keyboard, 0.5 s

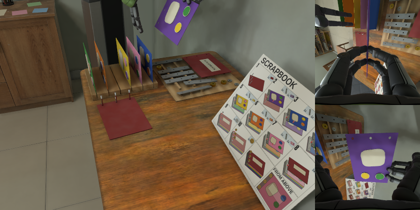R -9 317 1076, 76 57 32, 52 -82 22, 126, tips 18 -101 127, 18 102 129, -18 102 129, -18 -103 129. L 116 278 1032, -49 85 -20, 78 53 33, 0, tips 18 6 145, 18 -6 146, -18 -6 145, -18 6 145. Base. Camera 654, 0 59 81, 100 0 0

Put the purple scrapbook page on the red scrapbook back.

R> d27 f13 w14 i1 l1
